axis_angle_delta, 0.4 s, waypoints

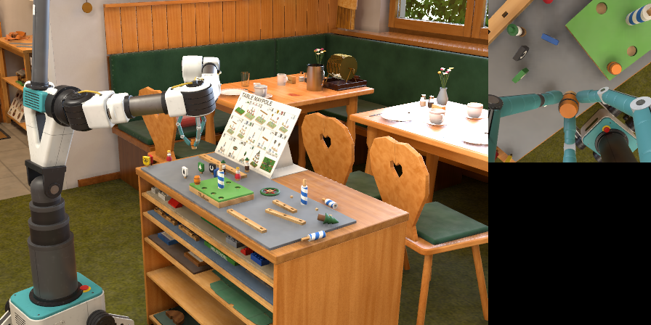R 508 -228 933, 0 0 -100, -98 -17 0, 20, tips 0 -16 198, 13 8 199, -15 9 199. Base. Camera -942 -1994 1628, 66 68 -32, 72 -70 0

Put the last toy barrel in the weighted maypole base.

position: 0.0 0.1 0.0; rotation: -0.70 -0.33 0.63 0.2; gripper: 0.5; thumb: -0.1 0.9 -0.3; index: -1.6 -0.7 -0.6; middle: 1.7 -0.9 -0.7
base: -1.5 -7.0 1.4
